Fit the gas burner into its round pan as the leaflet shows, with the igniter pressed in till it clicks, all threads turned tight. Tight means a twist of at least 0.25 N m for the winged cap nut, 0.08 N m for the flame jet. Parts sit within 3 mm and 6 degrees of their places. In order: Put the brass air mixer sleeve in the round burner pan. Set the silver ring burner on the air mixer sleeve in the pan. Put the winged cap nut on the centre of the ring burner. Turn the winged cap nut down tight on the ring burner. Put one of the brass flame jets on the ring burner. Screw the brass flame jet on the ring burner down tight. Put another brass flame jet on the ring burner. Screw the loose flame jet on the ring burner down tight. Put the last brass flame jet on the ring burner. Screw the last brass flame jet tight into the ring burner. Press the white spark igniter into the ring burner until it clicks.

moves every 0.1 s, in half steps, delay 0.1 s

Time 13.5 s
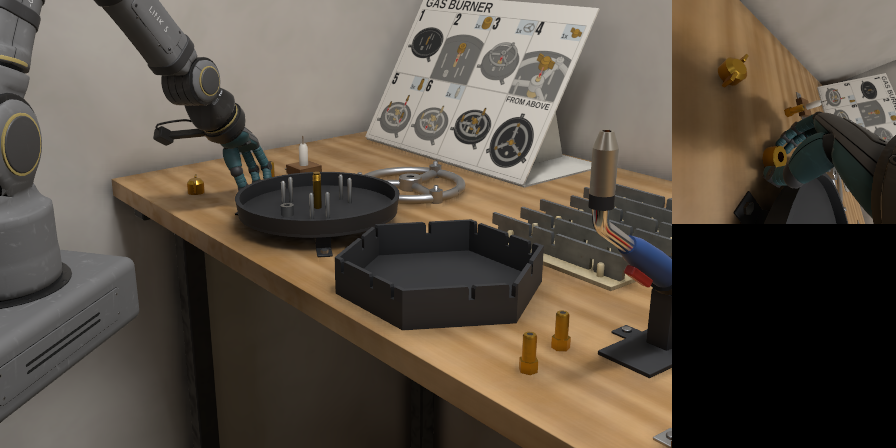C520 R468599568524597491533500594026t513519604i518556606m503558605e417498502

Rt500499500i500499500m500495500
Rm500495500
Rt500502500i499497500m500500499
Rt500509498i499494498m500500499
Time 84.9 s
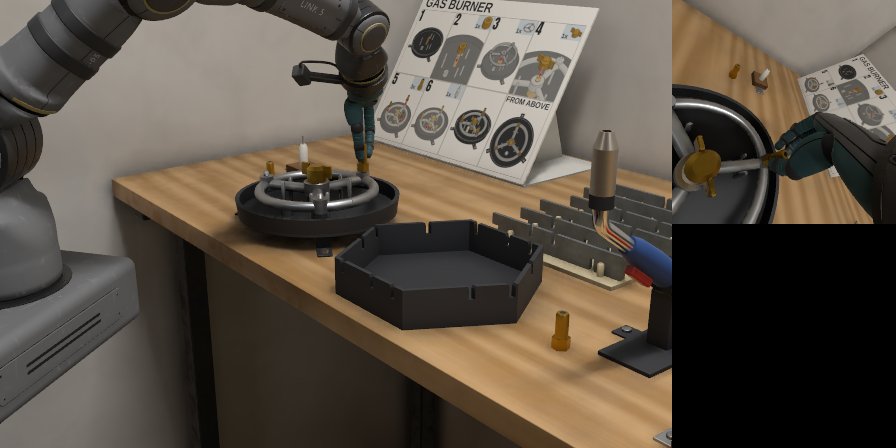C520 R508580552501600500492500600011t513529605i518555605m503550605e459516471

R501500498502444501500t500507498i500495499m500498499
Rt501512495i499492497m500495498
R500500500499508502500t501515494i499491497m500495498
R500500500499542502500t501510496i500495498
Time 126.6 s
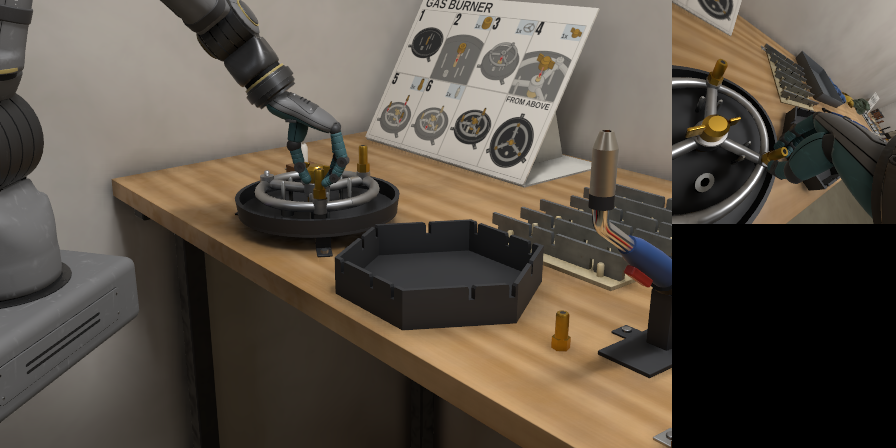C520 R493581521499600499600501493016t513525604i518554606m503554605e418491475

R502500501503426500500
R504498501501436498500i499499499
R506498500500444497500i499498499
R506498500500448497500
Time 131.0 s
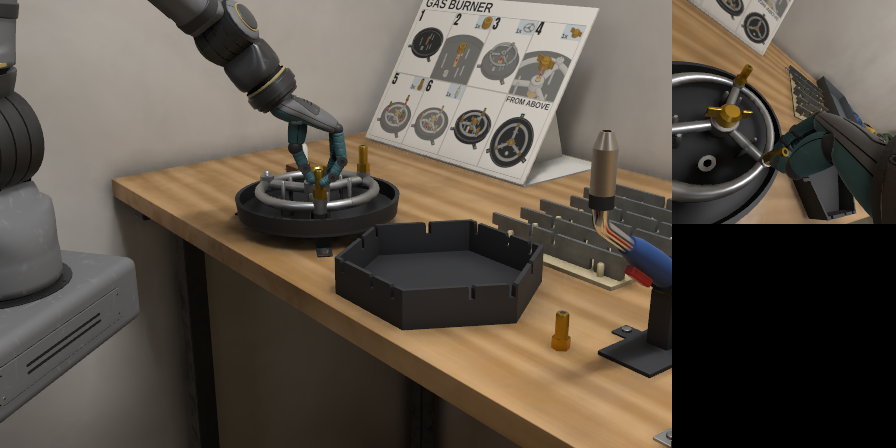C520 R493581521499600500599501488004t514532603i518551605m503547605e421491474

R502498501498630499500
R502500501498628499500
R500500503497610500500e590550540
R499500502497586500500t501508498i500493498m500498499
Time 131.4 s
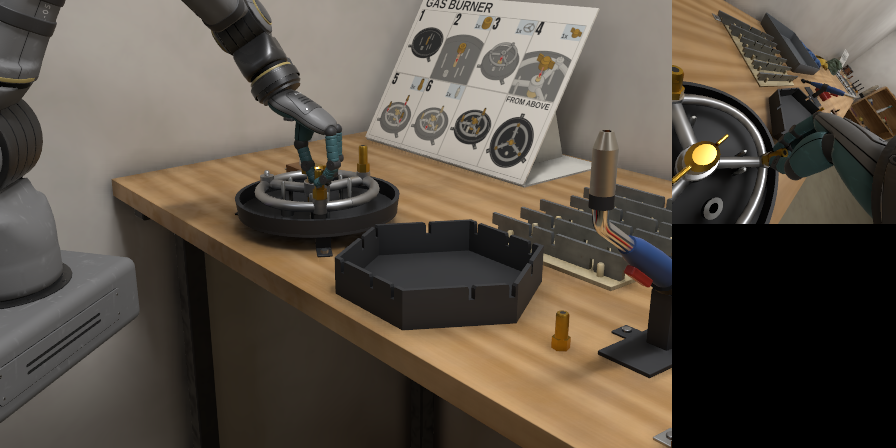C520 R493581522500600501564501423004t514531604i518550605m503546605e439499479

R499498502497554500500t500501500i500499500m500499500
R499498502498530499500t500499500i500501500m500501500
Rt500499500i499502500m500502500
R500500500500504500500t500498500i499502500m500502500
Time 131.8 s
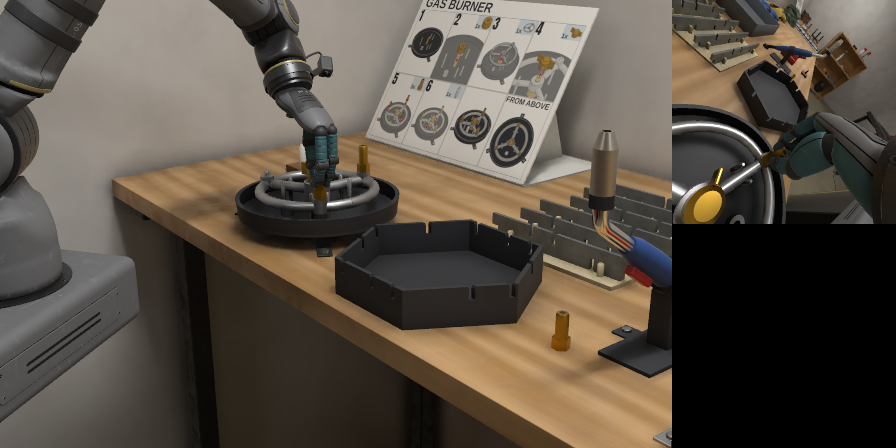C520 R493581522500600500543500410007t513530604i518552606m503548605e444502482

R500500500t500498500i500502500m500503500
Rt500494500i500505500m500508500
hold
Rt500495500i500502500
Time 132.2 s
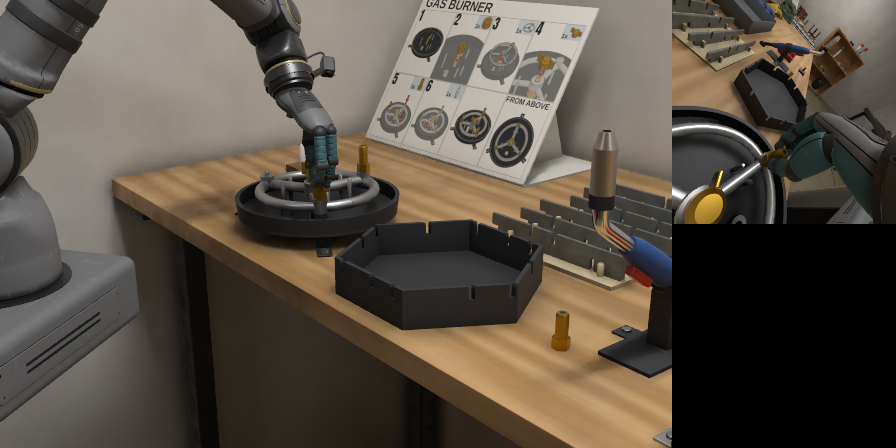C520 R493581522500600500543500410016t513526604i518556606m503553605e444503482

hold
R500500500500484500500
R500500500500464500500
R498502499500434500500e459470471
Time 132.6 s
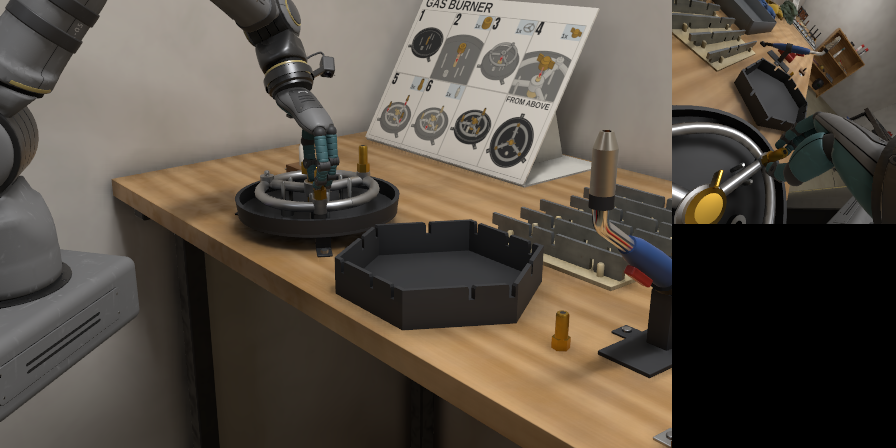C520 R493581522500600500550500414022t513523604i518557606m503556605e443501481

R498502499500406500500
R498504499500386500500
R498506499500378500500
R500508497500378500500
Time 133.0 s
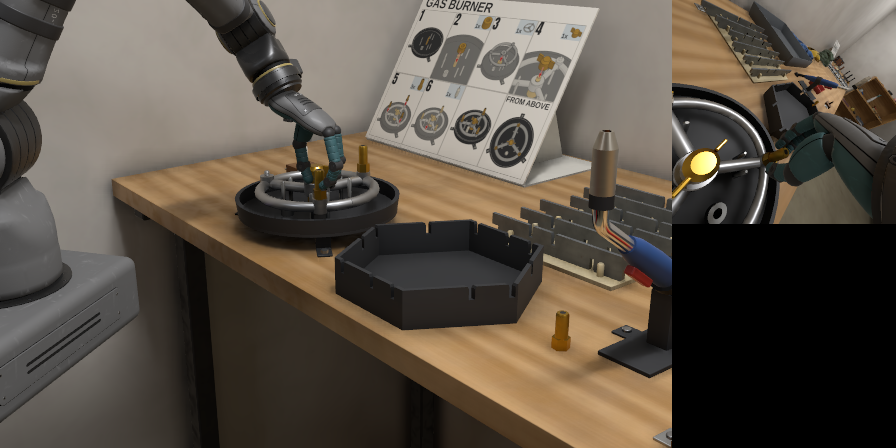C520 R493582522500600500591500459022t513522604i518557606m503556605e430494475

R498510499500378500500
R500508500502384501500e440486493
R502506501500394500500e478496476
R504506501501402498500
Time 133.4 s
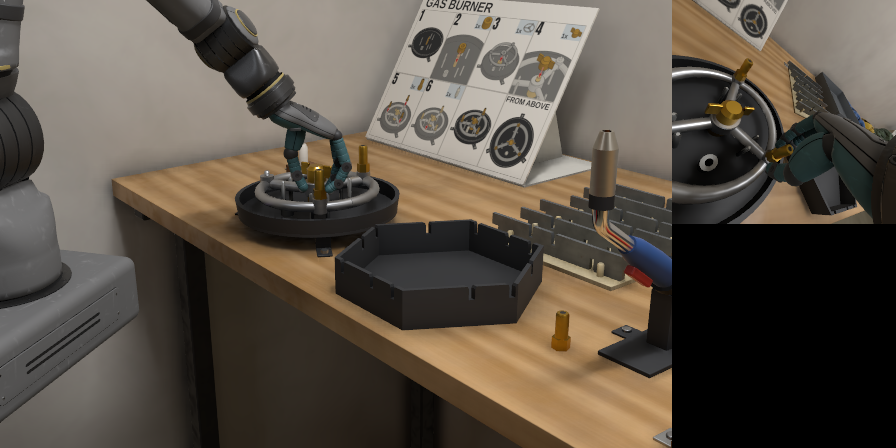C520 R492584521498600499596502527022t513522604i518558606m503556605e418491473

R507504501503396497500
R506500500504388498500e606574320
R507500498504380498500
R503502500501376498500e618652343
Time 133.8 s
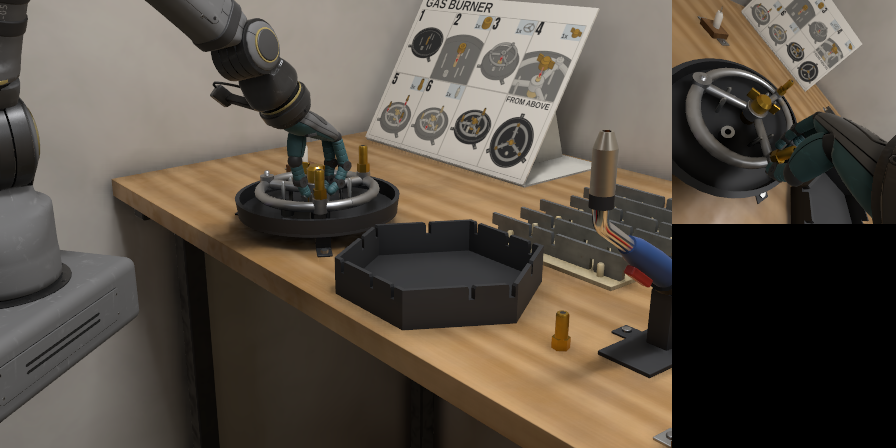C520 R493584521500600500560501580022t513522604i518557606m503557605e433501447

R503506500501374498500
R502506501500376500500t500502501i500496500m500497500
R500506500500376500500t500504501i500494500m500495500
R500504500500378500500t500505500i500494500m500495500
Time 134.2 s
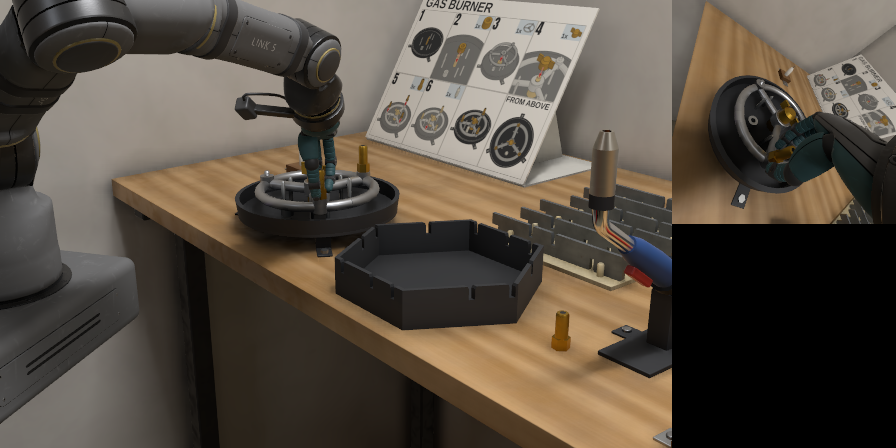C520 R493585521500600500500500600019t513523605i518555606m503555605e452527434

R500502500500392500500t500506500i500493500m500495500
R500502500500410500500t500506500i500498499m500495500
R499500502499440502500t499500500m500495500
Rt500507498i500492498m500499499
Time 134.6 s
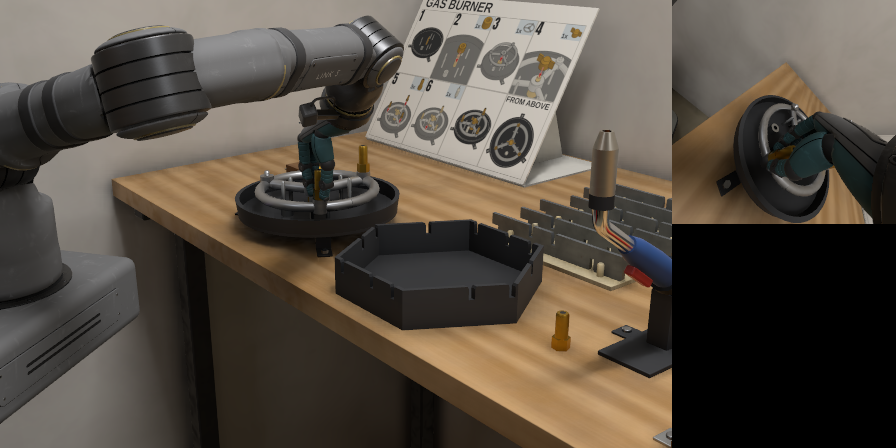C520 R493585521500600501441499581012t513527605i518552606m503550606e462537442

R500500500498508499500t501517494i499485496m501497498
R500500497498542499500t502521491i499483494m501496497e478486468
R498500499498582499500t502520492
R500500500500610500500t503522491i499482493m500494497
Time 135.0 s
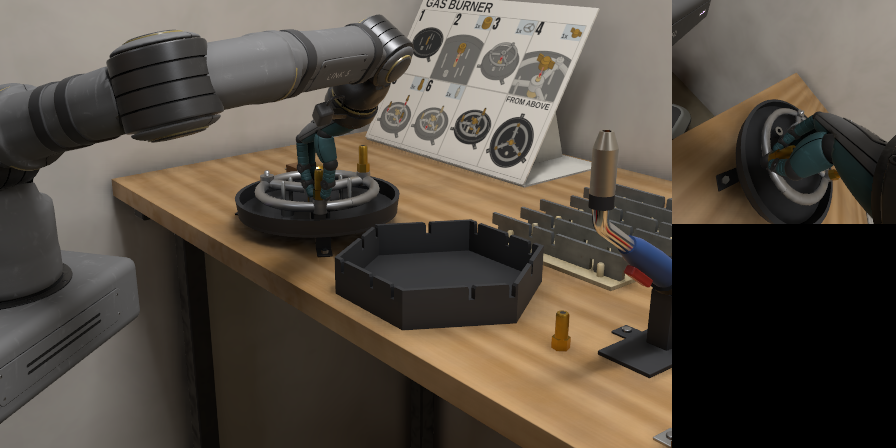C520 R493585521500600500453500588009t511528604i519550606m504550605e459535439

R499498502500630500500t505524490i498481492m500492497
R499498502500636500500t507526488i497480491m500492496
R497500500501636498500m501491496e392342547
R499500502501636498500t509526488m501492496e385336604
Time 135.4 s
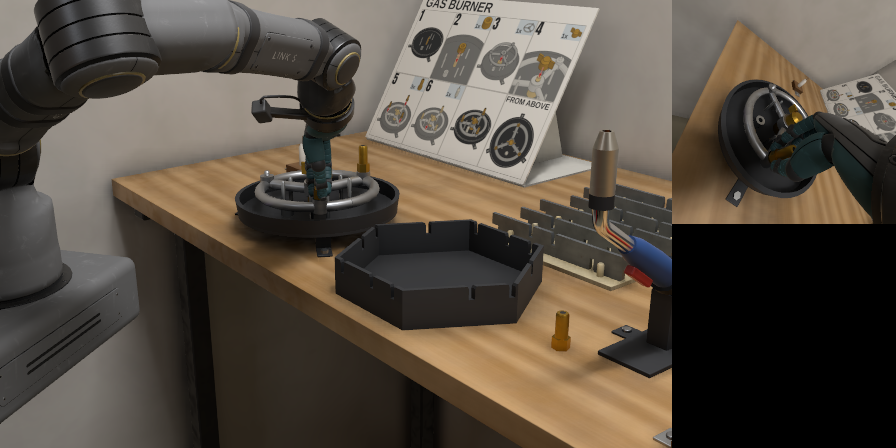C520 R493585521500600498529501596008t510529604i517550606m503549605e443514437

R499502502503632500500e379350657
R496504502502628501500e378382696
R496502502502616501500t504526488i501478490m501495497
R496500502500606500500
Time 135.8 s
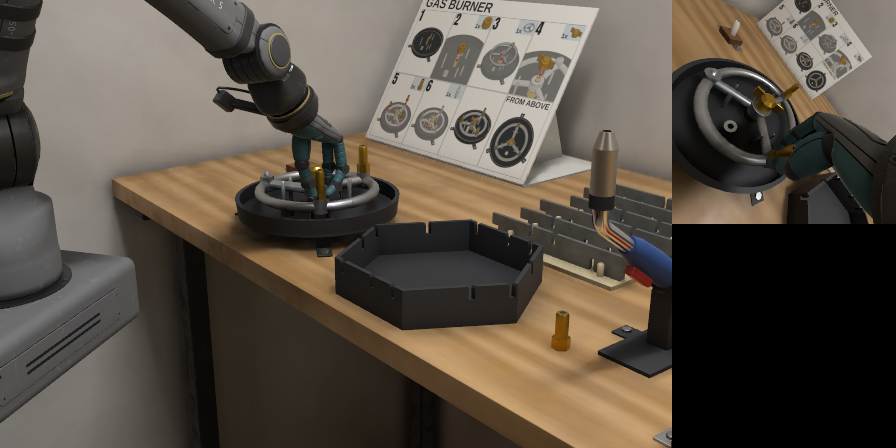C520 R493586521499600499582502557008t515529604i515551606m503547604e424492465

R497498503501600498500
R499498504500608497500e530508523
R502498504500620497500t501524489i501476490m500494498
R502498504500616497500
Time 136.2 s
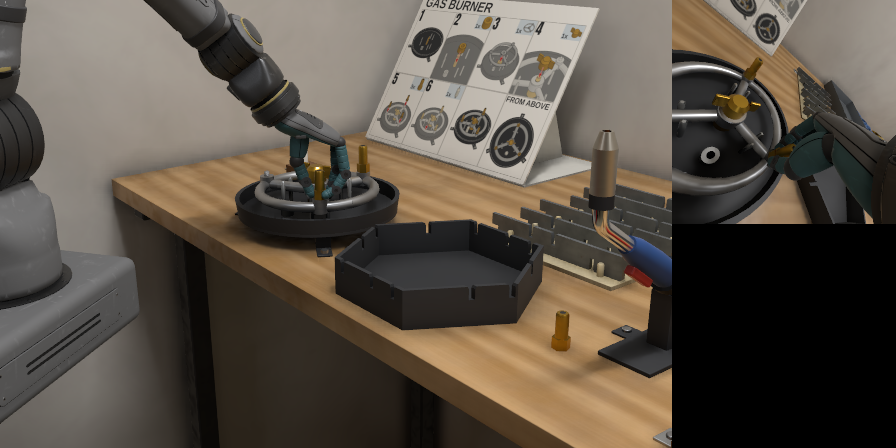C520 R493585521499600500599501488008t514529604i516552606m503548604e425493474

R500500503500600497500
R500500500498568499500
R498500499498540499500t508526489i500479491
R498500499500518500500
